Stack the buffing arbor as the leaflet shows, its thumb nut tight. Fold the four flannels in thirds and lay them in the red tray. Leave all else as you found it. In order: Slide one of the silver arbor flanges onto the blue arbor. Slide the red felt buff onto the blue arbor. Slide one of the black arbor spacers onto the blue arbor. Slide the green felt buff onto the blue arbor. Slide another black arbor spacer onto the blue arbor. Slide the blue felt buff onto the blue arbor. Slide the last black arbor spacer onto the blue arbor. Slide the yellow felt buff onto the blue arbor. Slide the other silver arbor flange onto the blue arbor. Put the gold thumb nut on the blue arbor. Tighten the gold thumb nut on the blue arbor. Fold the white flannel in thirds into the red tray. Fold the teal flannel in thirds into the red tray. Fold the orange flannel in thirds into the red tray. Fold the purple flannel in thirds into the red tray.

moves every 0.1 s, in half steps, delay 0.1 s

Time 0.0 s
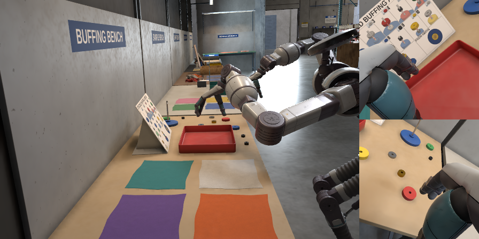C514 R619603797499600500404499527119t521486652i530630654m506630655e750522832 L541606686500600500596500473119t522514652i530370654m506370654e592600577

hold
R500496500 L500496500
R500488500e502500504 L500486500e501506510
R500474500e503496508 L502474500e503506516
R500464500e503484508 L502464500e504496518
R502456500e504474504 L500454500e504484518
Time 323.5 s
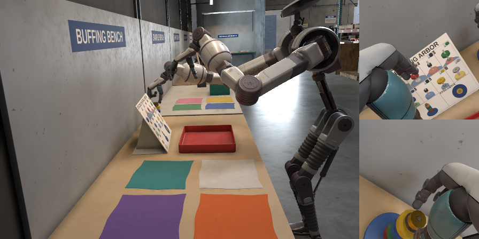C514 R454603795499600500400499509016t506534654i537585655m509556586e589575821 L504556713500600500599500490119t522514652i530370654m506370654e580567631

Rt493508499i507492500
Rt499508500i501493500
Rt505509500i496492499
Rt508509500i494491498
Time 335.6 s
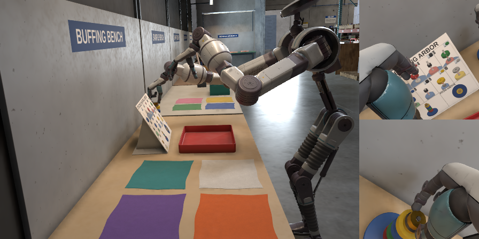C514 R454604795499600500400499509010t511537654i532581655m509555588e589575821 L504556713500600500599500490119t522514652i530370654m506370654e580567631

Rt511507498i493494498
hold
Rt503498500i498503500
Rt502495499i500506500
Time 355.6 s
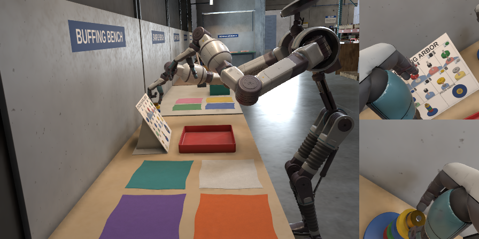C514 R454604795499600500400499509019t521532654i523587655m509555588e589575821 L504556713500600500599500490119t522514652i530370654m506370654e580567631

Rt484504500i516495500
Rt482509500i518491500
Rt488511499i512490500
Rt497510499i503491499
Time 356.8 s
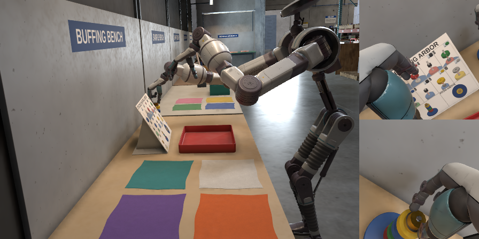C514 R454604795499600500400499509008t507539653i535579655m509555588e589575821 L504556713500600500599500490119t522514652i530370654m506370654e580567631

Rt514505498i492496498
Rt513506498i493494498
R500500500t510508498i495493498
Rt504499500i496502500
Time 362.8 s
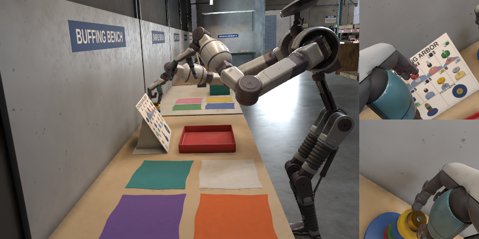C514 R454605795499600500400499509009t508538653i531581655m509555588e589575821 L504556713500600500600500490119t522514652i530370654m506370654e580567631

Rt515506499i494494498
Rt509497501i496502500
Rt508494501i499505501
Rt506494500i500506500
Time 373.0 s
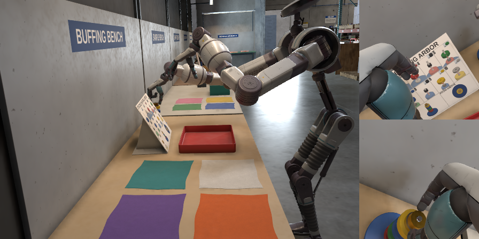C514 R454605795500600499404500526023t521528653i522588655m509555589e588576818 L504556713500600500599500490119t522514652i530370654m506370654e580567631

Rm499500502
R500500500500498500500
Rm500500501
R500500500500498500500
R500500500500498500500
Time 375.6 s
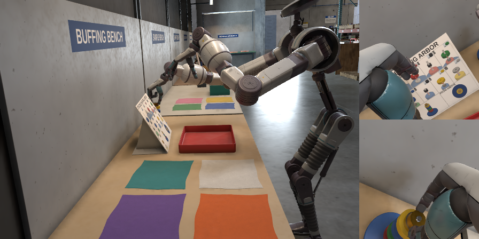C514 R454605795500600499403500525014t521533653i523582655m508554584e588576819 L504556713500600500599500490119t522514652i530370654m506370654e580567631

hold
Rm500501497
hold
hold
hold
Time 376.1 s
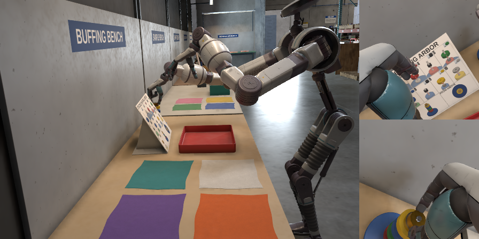C514 R454605795500600499403500525015t521533653i523582655m508555579e588576818 L504556713500600500599500490119t522514652i530370654m506370654e580567631

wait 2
R502500500500504500500
R502500500500512500500
R500498500500520500500
R500498500500522500500
R500498500502522500500
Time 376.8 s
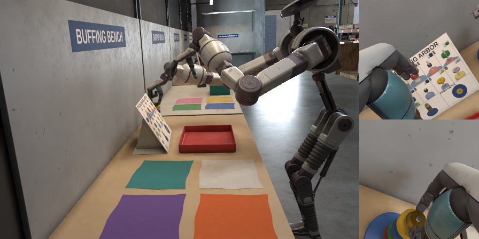C514 R454605795500600499406500534015t520533653i524582655m508555579e588576817 L504556713500600500600500490119t522514652i530370654m506370654e580567631

R502498500502522500500
R500498500500520500500
R500500500500500500500t506510498m500501499
hold
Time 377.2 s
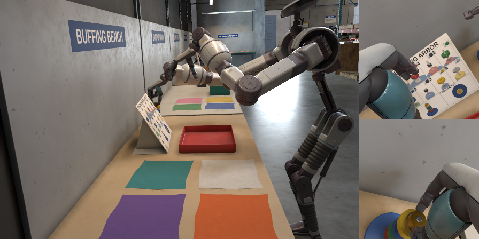C514 R454605795500600499411500546015t517533653i524582655m508555579e587575814 L504556713500600500599500490119t522514652i530370654m506370654e580567631

hold
hold
hold
Rt506510498i500490498
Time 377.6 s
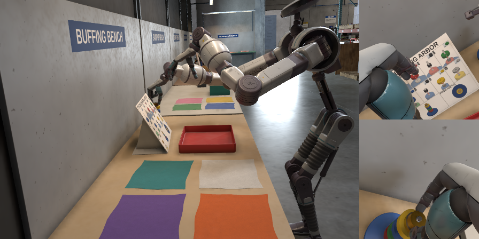C514 R454605795499600499409500542016t519533653i524582655m508556579e587575815 L504556713500600500599500490119t522514652i530370654m506370654e580567631

Rt503505499i500495499
Rt500499500i501500500
Ri501500500
Rt500499500i500501500
hold
Rt500498500i499501500
Rt500496500i499503500
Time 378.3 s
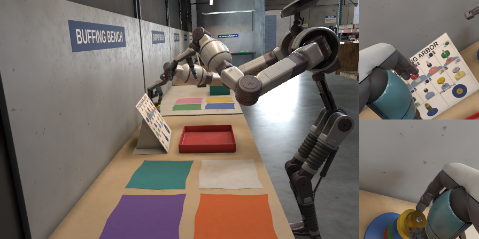C514 R454605795499600499409500542019t518531653i524584655m508556579e587575815 L504556713500600500599500490119t522514652i530370654m506370654e580567631

Ri500504499
Rt501498500i500502500m500500501
Rt502500500m500499506
Rt502500500i499500500m500498509
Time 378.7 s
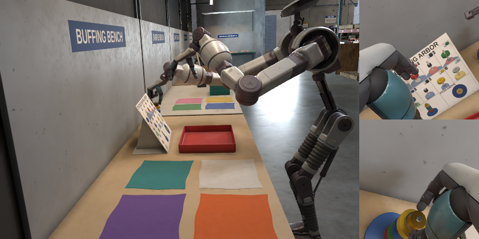C514 R454605795499600499409500542023t519528653i523587655m508556580e587575815 L504556713500600500599500490119t522514652i530370654m506370654e580567631

Rt502500500m500498509
Rm500500507
Rm500499504
Rm500500503
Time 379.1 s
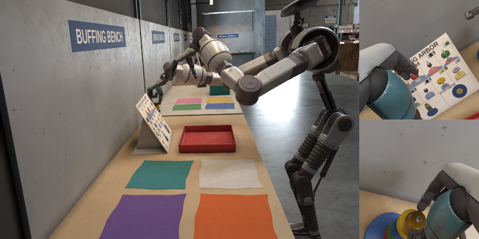C514 R454605795499600499409500542022t521528653i523587655m508554591e587575815 L504556713500600500599500490119t522514652i530370654m506370654e580567631

Ri500501500m500500502
Rt501504500i500497500m500501502
Rt501505500i500496500
hold
Rt500504500i500496500
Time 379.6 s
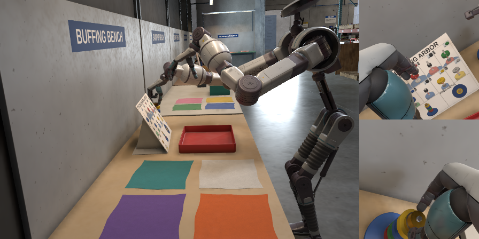C514 R454605795499600499409500542017t521532653i523584655m509554593e587575815 L504556713500600500599500490119t522514652i530370654m506370654e580567631

Rt500498500i500496500
Rt500501500i500499500
Rt501506499i501495499m500500498
Rt501511498i501491498m500499496
Rt501511497i501490497
Rt501512497i502488497m500500496
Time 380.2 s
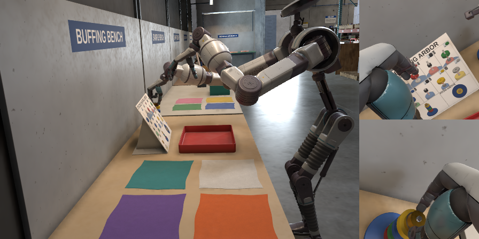C514 R454605795499600499409500542015t522533653i523583655m509554590e587575815 L504556713500600500599500490119t522514652i530370654m506370654e580567631

Rm500500496
Rm500500496
Rm500500496
hold
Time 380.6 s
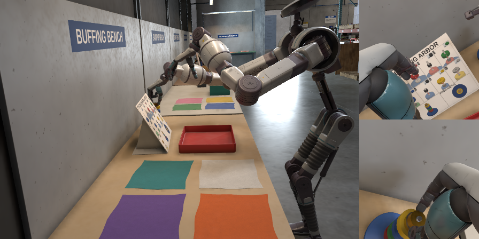C514 R454605795499600499409500542015t522533653i523582654m509554585e587576815 L504556713500600500599500490119t522514652i530370654m506370654e580567631

Rm500500496
hold
Rm500501497
hold
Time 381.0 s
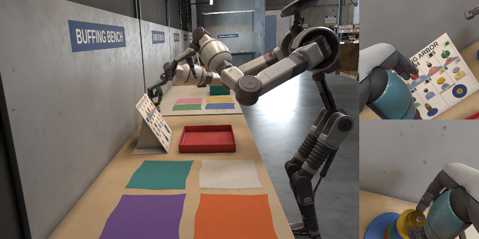C514 R454605795499600499409500542015t522533653i523582654m509555580e587576815 L504556713500600500599500490119t522514652i530370654m506370654e580567631

hold
Rm500501498
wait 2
Rt501510498i501490498m500500501
Rt500499500i500501500m500499503
Rt499495500i501505500m500499504
Rt494497500i506503500m500500504
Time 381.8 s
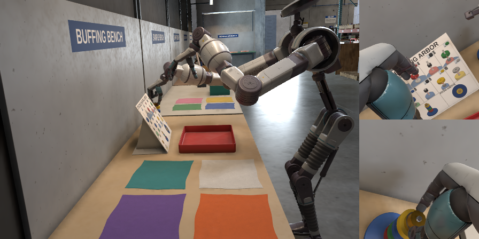C514 R454605795499600499409500542017t521532653i523584655m509555580e587575815 L504556713500600500599500490119t522514652i530370654m506370654e580567631

Rt486501500i513499500
Rt481507500i517493500m500500502
Rt484510500i515490500m500500502
Rt494511499i507490499m500500502
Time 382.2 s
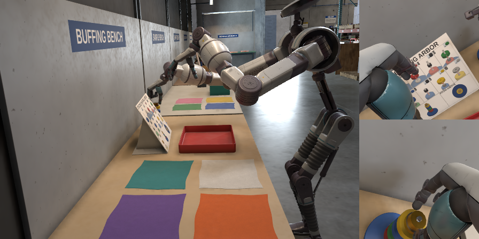C514 R454605795499600499409500542015t504533653i540582655m509555584e587575815 L504556713500600500599500490119t522514652i530370654m506370654e580567631

Rt504512499i498489498
Rt510513499i493488497m500500501
Rt511508501i493491498m500500501
Rt511506500i494493498
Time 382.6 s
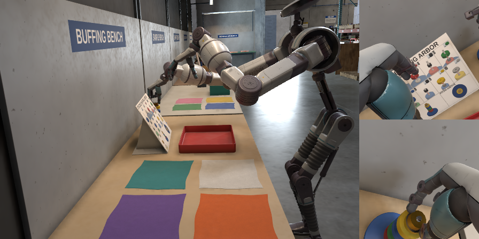C514 R454605795499600499409500542000t503543653i541572654m509555586e587576815 L504556713500600500599500490119t522514652i530370654m506370654e580567631

R500500500t512506499i494494497m500500501
Rt513506499i493494497
Rt515506499i492494497
Rt517506499i492494497
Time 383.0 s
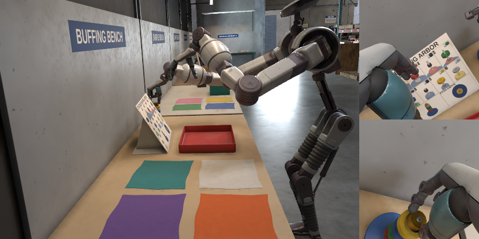C514 R454605795499600499409500542004t504541652i537575654m509555587e587576815 L504556713500600500600500490119t522514652i530370654m506370654e580567631

Rt519507498i492493497
Rt519508498i492492497
Rt518509498i493491497m500500501
Rt513497501i494503500
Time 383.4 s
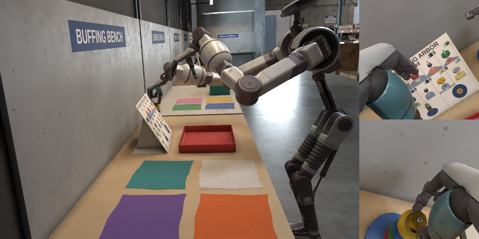C514 R454605795499600499409500541012t510536652i528580655m509555587e587576815 L504556713500600500600500490119t522514652i530370654m506370654e580567631

Rt510495501i498504500
Rt506494500i499506500
Rt499496500i503504500
Rt490500500i510500500
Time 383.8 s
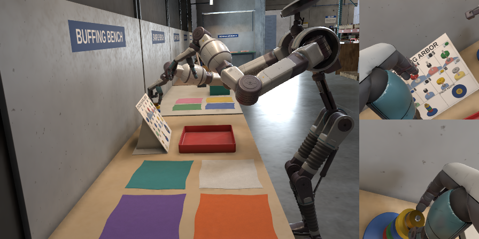C514 R454604795499600499409500542020t521530653i524585655m509555588e587576815 L505556713500600500599500490119t522514652i530370654m506370654e580567631

Rt483506500i517495500
Rt482510500i517490500
Rt489511500i510490500
Rt500511500i501490499
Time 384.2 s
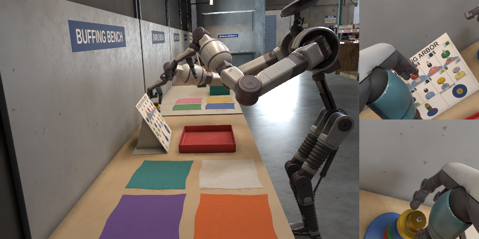C514 R454605795499600499409500542014t504534653i541581655m509555588e587576815 L504556713500600500600500490119t522514652i530370654m506370654e580567631

Rt509513499i494488497
Rt511512499i492488497
Rt511507500i494492498
Rt511506500i494492497
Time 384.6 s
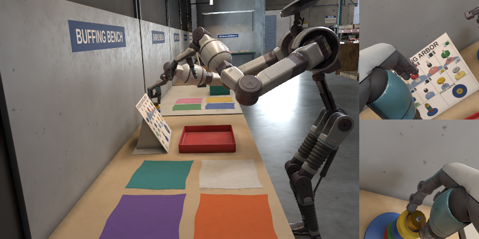C514 R454605795499600499409500542001t503543653i541573655m509555588e587576815 L504556713500600500599500490119t522514652i530370654m506370654e580567631

Ri494492497
Rt512506499i494493497
Rt513507499i494493497
Rt513507498i494493496
Rt513508498i494493496
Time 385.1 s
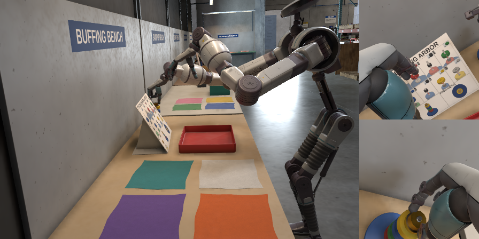C514 R454605795499600499409500542006t506540653i537576655m509555588e587576815 L504556713500600500599500490119t522514652i530370654m506370654e580567631

Rt513508498
Ri495492497
Rt504496501i499504501
Rt502494501i501506501
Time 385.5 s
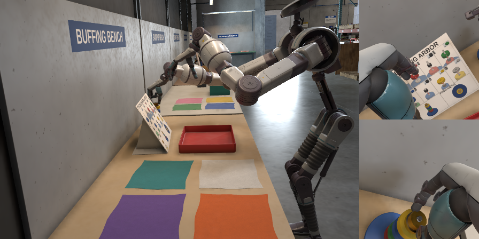C514 R454605795499600499409500542009t508537652i533578654m509555588e587576815 L504556713500600500600500490119t522514652i530370654m506370654e580567631

Ri503505500
Rt496499500i505501500
Rt492503500i507497500
Rt490507500i508494500
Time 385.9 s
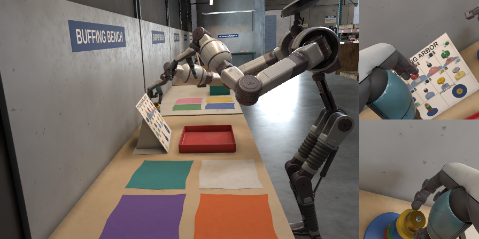C514 R454605795499600499409500542016t508533653i537583655m509555588e587576815 L504556713500600500599500490119t522514652i530370654m506370654e580567631

Rt493508500i506493500
Rt500508500i502492499
Rt507510500i496490498
Rt511512499i493488497
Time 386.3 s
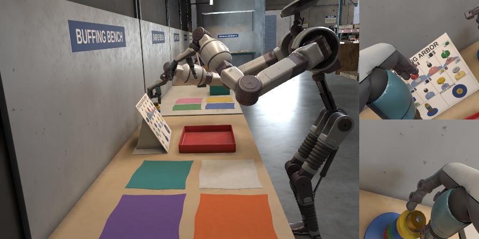C514 R454605795499600499409500542005t500540653i544576655m509555588e587576815 L504556713500600500599500490119t522514652i530370654m506370654e580567631

Rt511507500i493491498
hold
Ri495492497
Rt510507500i495492497
Rt511507500
Rt511507499i495492497
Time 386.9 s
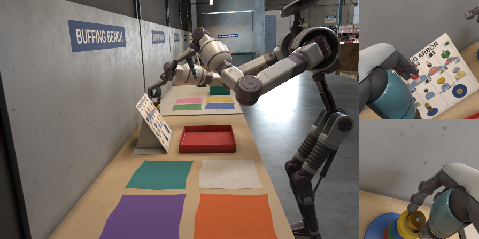C514 R454605795499600499409500542003t504541653i539574655m509555588e587576815 L504556713500600500600500490119t522514652i530370654m506370654e580567631

Rt511507499i495492497
Ri495492497
Ri496492497
Rt508510498i497491496
Rt503504499i499497498
Rt498498500i502503500
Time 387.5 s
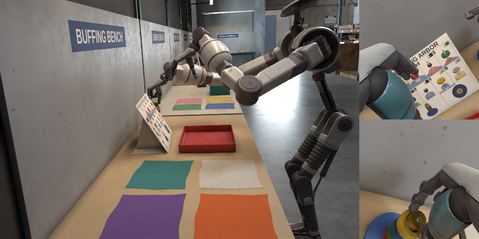C514 R454605795499600499409500542005t505540652i538575654m509555588e587576815 L504556713500600500599500490119t522514652i530370654m506370654e580567631

Rt498495500i503505500
Rt501493500i499506500
Rt508492500i492508500
Rt514493500i487507500
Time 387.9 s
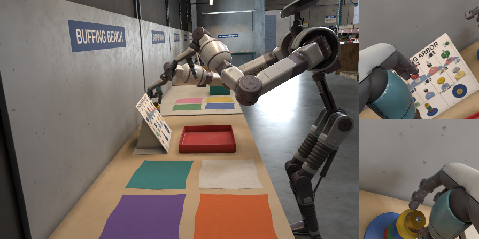C514 R454605795499600499409500542015t507533652i537583654m509555588e587576815 L504556713500600500599500490119t522514652i530370654m506370654e580567631

Rt515495500i487505500
Rt499501500i501499500m500500501
Rt503499501i496501501m500499505
Rt504499501
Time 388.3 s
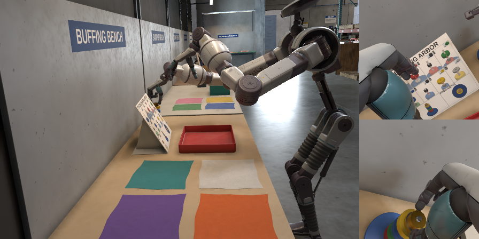C514 R454605795499600499409500542020t516530653i529586654m509555588e587576815 L504556713500600500599500490119t522514652i530370654m506370654e580567631

Rt506503500i493502500
Rt502507500i497497500
Rt500506500i499494500
Rt500501500i501494500
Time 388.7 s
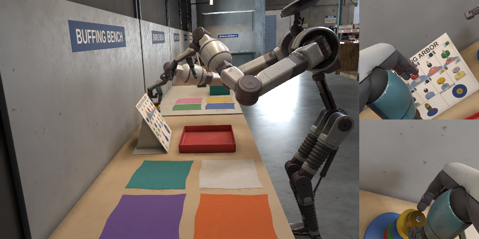C514 R454605795499600499409500542016t521533654i522585655m509554592e587576815 L504556713500600500599500490119t522514652i530370654m506370654e580567631

Rt500499500i501493500
Rt501506499i501494499
Rt502519495i503483495m500500497
Rt503531490i504473490m500499496
Rt503532489i505471489
